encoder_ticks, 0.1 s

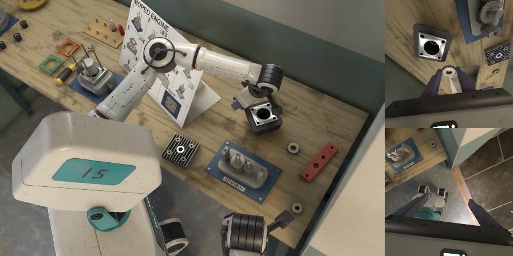R joints -23 134 62 115 -42 95 -121, 311 -204 291, 0 0 -100, 0 -100 0, 128. L joints 113 26 -117 71 -79 103 -33, 527 293 135, -13 41 -90, -95 -32 -1, 48. Torso joints 276. Base. Camera 231 -358 1202, 9 50 -86, 93 -35 -11
1787,3569,2748,3354,1576,3134,673,128,3330,2341,718,2860,1145,3224,1672,48,276,0,0,2048

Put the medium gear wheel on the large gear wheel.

1787,3568,2748,3355,1575,3133,673,128,3347,2301,725,2892,1204,3241,1768,38,276,0,0,2048
